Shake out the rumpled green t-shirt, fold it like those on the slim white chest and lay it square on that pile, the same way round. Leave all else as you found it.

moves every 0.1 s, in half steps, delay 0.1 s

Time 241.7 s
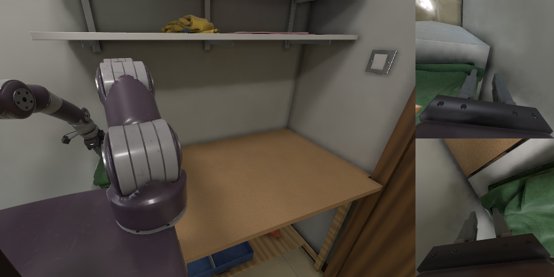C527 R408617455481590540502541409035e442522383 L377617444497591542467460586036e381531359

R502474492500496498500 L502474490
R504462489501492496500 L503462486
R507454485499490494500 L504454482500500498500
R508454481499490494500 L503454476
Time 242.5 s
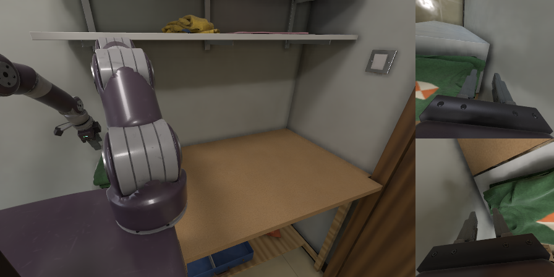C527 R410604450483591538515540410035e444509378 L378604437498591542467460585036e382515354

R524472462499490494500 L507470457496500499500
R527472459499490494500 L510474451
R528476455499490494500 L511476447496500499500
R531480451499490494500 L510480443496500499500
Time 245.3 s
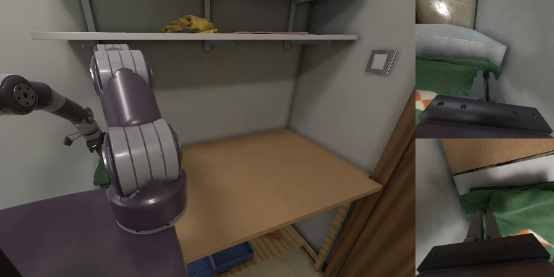C527 R411617439486595528534531411011e442514379 L383619436500595531465471589012e384528358

L500498498
R500498498500500500497 L500500498500500500497
L500498498
hold
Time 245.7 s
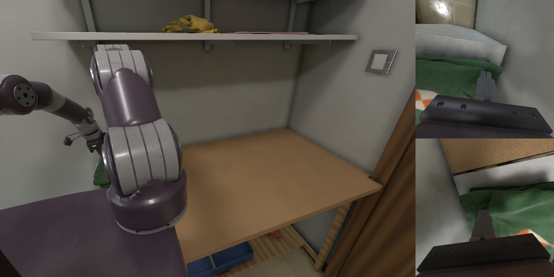C527 R411617440486595527534531411000e442514379 L383619436500595531465471589000e384528358

R498498498
R498502498 L498502498
R500506498 L498506498
R500508500 L500506498
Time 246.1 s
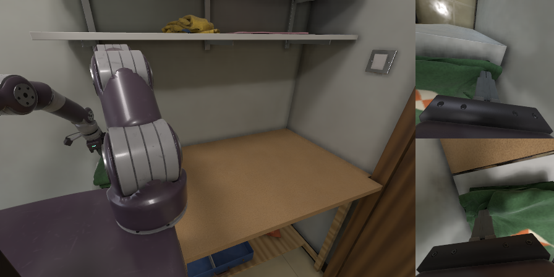C527 R411618439486595527534531411000e442514379 L383619436500595531465471589000e384529359

R500510500 L500506498
R500510498 L500506498
R501508496 L498508498
R500506498 L498508498
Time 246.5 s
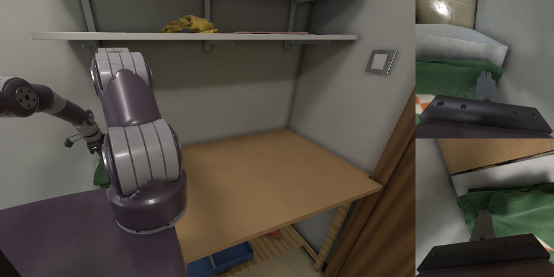C527 R411620440486595527534530411000e441516379 L383621436500595531465471589000e384530359

R498508498 L500508498
R498508498 L500508498
R500494498 L498496498
hold
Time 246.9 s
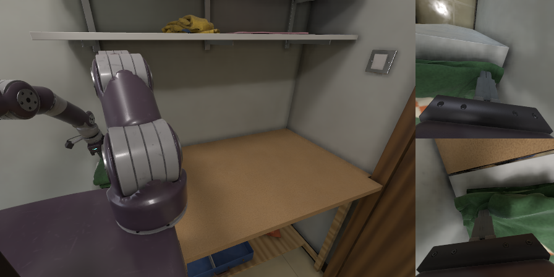C527 R411622440486595527534531411000e441518380 L383622436499595531466471589000e384531359

hold
hold
hold
hold
R500500500
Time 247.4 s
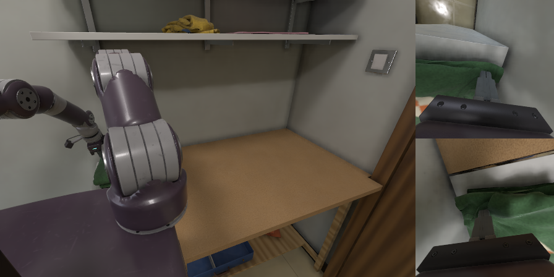C527 R411621440486595527534531411000e441517380 L383622436500595531465471589000e384531359

R498504500 L500498498502500500500
R498504502 L500498500
R499500504 L500498502
R499500504 L497500503
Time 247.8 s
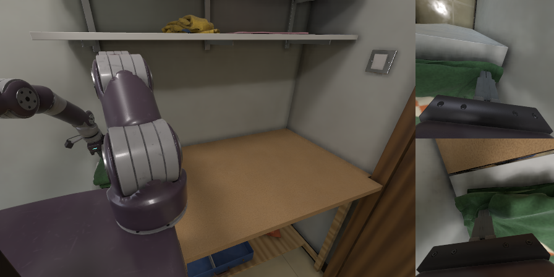C527 R411622440486595527534530411000e441518380 L383622437499595531466470589000e384531359

R499500506 L497498503
R498498508502500500500 L499498504
R498498508 L499500504
R497500505 L499500504
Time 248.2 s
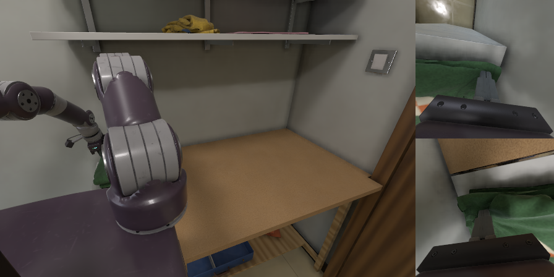C527 R411622442486595528534531411000e441519381 L382622438499595531466470589000e384532359

R497500505 L499498504
R499498504 L498498502
R500498502
hold
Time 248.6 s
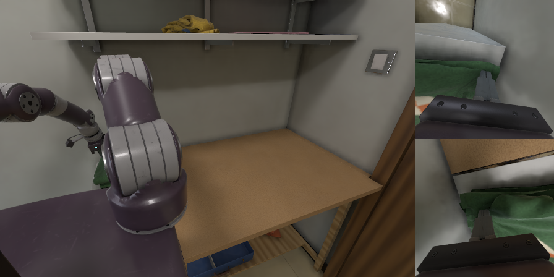C527 R410622443486595528534531411000e441520381 L382622439499595531466470589000e383533360

L500498498
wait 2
L500500498
R500498502 L500500500
R501498506 L500498502
R501500506 L499498504
